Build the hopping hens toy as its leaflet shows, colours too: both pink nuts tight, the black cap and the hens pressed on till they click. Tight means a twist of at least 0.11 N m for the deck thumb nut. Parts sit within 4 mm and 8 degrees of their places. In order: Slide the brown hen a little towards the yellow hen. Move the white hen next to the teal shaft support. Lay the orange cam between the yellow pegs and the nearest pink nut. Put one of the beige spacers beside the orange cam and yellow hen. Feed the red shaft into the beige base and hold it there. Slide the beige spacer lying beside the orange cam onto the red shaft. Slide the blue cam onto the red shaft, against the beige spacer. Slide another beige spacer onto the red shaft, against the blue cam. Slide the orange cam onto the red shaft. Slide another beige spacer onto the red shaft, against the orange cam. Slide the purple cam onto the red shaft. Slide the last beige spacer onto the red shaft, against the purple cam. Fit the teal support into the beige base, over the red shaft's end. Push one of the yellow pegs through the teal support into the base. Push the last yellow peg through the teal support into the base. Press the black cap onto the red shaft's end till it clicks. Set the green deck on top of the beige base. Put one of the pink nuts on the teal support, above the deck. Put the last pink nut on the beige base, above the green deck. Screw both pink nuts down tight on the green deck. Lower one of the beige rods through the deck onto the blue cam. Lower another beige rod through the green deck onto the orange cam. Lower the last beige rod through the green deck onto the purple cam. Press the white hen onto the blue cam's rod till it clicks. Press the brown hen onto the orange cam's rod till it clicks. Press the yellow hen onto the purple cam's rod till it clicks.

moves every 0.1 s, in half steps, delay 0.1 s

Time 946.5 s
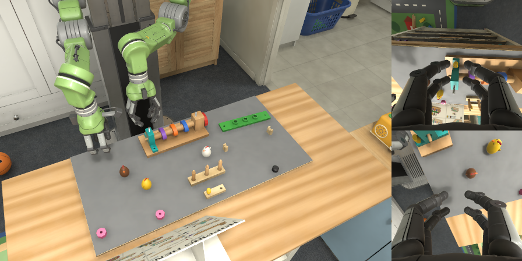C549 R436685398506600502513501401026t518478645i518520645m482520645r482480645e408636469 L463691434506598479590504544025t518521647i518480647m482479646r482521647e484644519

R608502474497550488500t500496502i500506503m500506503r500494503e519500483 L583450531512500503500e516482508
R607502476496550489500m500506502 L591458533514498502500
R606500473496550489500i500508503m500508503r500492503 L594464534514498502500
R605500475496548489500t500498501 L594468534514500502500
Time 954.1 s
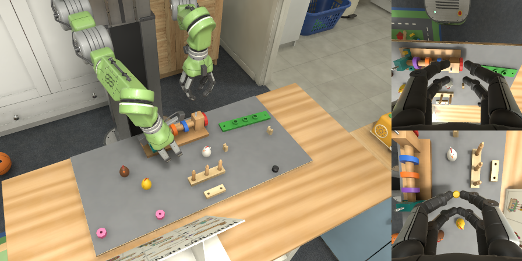C549 R486686393527595516553499415010t518487646i518512646m482506645r482494645e428630449 L506675449500600500589500545025t518521647i518480647m482479646r482521647e492635521

R474500521500440500500
R475500524502442501500e506498492
R477498525502442501500e508498493
R476500526500442500500e508498497
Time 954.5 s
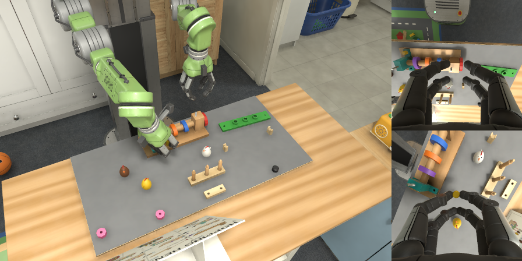C549 R480686398518595526583499444010t518487646i518512646m482506645r482494645e428629447 L506675449500600500589500545025t518521647i518480647m482479646r482521647e492635521

R476500526500442500500e508498502
R478506527500442500500e509502504
R479510530501440503500e508506506
R479518530501442503500
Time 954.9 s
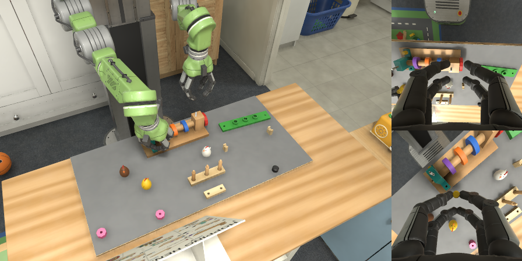C549 R475687403506595530599499484010t518487646i518512646m482506645r482494645e429629448 L506675449500600500589500545025t518521647i518480647m482479646r482521647e492635521

R480534528500444500500
R483546527500450500500e503522517
R486550520500468500500
R493544510500486500500
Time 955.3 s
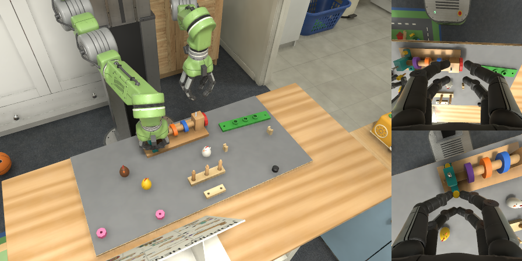C549 R471695408494595531598499522010t518487646i518512646m482506645r482494645e430633451 L506675449500600500589500545025t518521647i518480647m482479646r482521647e492635521

R498528504500496500500
R499510502
R499502502
hold
